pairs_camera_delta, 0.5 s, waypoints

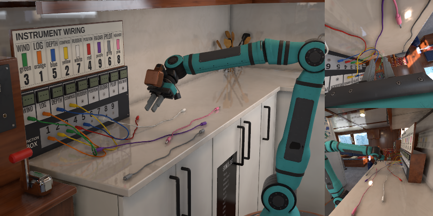R -46 0 1661, -47 77 -43, 79 15 -59, 23. Camera 541, -2 -97 -25

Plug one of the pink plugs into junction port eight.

position x=+108 y=+11 z=+63 rotation rx=+0.0 ry=-16.9 rz=-5.3
